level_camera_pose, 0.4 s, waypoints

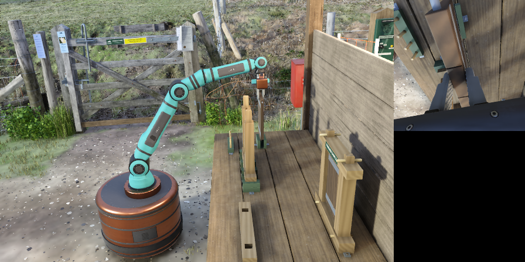R 364 669 2128, -2 97 -24, 100 1 -7, 21. Base. Camera 1011, -3 38 93, 100 8 0
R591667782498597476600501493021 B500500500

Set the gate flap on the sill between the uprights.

R587656742498597476600501493000
